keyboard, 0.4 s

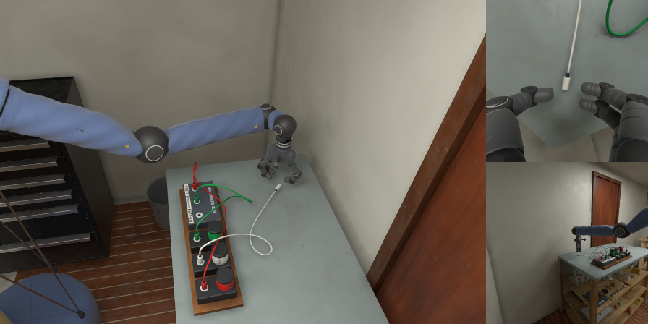R 170 997 1007, 1 100 2, -91 0 41, 42, tips 0 -33 159, 15 31 160, -15 31 160. Base. Camera 1056, 2 67 74, 100 -3 0

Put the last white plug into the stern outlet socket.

> a1 f5 s3 e1 x7 thumb 0 7 0 index 0 -5 0 middle 0 -5 0
